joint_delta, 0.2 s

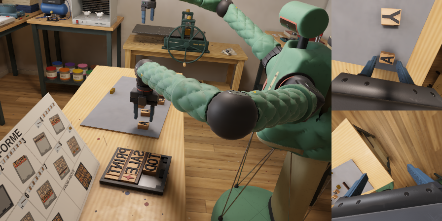R joints 123 52 -110 75 -72 101 -146, 857 -500 299, 0 0 -100, -22 -98 0, 110. L joints 116 57 -115 118 101 -81 -33, 677 283 59, 0 0 -100, -100 -1 0, 55. Torso joints 528. Base. Camera 456 1272 652, 12 -87 -48, -98 -17 8

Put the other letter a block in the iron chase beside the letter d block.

L496503499501496503499500 B500500500
